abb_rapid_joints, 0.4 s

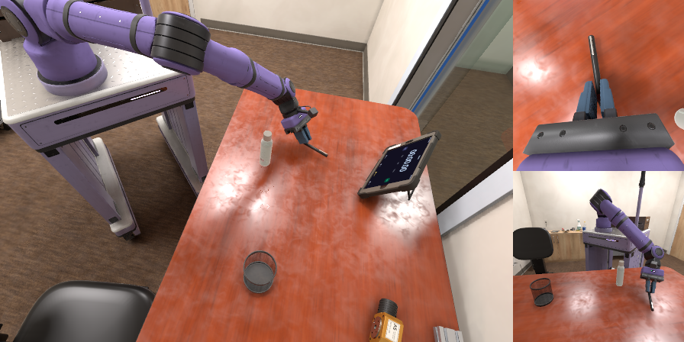R joints -28 82 48 84 54 -60 114, 717 537 790, 66 18 -73, 33 -94 6, 10. Camera 1168 19 1485, -48 34 -81, 53 85 4
MoveAbsJ [-28.4,81.9,47.7,83.7,54.5,-60.2,113.7], vmax, fine, tool0;
g_MoveTo 9.9;

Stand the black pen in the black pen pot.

MoveAbsJ [-25.8,72.0,46.8,89.2,62.8,-58.9,89.1], vmax, fine, tool0;
g_MoveTo 0.0;
